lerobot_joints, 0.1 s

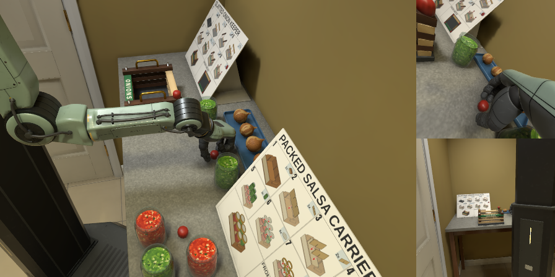R joints -33 0 92 22 -63 -40, 433 327 23, 0 0 -100, 39 92 0, 39, tips 20 27 149, 31 85 150, 8 85 150, -13 49 79. Torso joints 828. Base. Camera 674 -303 711, -28 68 -68, 91 40 2
{"j1.pos": -32.7, "j2.pos": 0.5, "j3.pos": 91.9, "j4.pos": 22.3, "j5.pos": -62.6, "j6.pos": -39.5, "grip.pos": 33, "thumb_x.pos": 19.6, "thumb_y.pos": 27.4, "thumb_z.pos": 148.7, "index_x.pos": 30.7, "index_y.pos": 84.8, "index_z.pos": 150.4, "middle_x.pos": 8.3, "middle_y.pos": 85.2, "middle_z.pos": 150.1, "ring_x.pos": -13.3, "ring_y.pos": 48.8, "ring_z.pos": 79.2, "t1.pos": 828.3, "forward.pos": 0.0, "left.pos": 0.0, "turn_left.pos": 0.0}

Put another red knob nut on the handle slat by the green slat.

{"j1.pos": -32.7, "j2.pos": 0.5, "j3.pos": 91.4, "j4.pos": 22.4, "j5.pos": -62.0, "j6.pos": -39.7, "grip.pos": 34, "thumb_x.pos": 19.9, "thumb_y.pos": 27.5, "thumb_z.pos": 148.7, "index_x.pos": 30.7, "index_y.pos": 84.9, "index_z.pos": 150.4, "middle_x.pos": 8.3, "middle_y.pos": 85.3, "middle_z.pos": 150.0, "ring_x.pos": -13.3, "ring_y.pos": 48.8, "ring_z.pos": 79.3, "t1.pos": 828.3, "forward.pos": -0.1, "left.pos": 0.0, "turn_left.pos": 0.0}
